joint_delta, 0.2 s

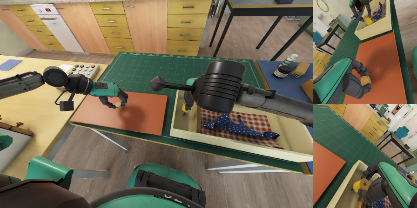R joints 80 31 -72 134 39 -107 83, 418 -7 103, 0 1 -100, 100 6 0, 26, tips 16 26 124, 23 67 125, 6 67 125, -10 43 56, -22 41 51. L joints 90 106 -91 136 101 -45 -31, 377 283 44, 0 1 -100, -61 79 1, 22, tips 15 -30 124, 24 -64 125, 6 -70 125, -10 -43 56, -22 -42 51. Torso joints 164. Base. Camera 187 23 422, 52 21 -83, 27 -96 -7

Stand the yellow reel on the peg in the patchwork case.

R491503490503487506503484t500514496i499495499m500492497r500500500l500500500 L500500500500499499501485t501483495i499508498m500510497r500500500l501501501 B500500500
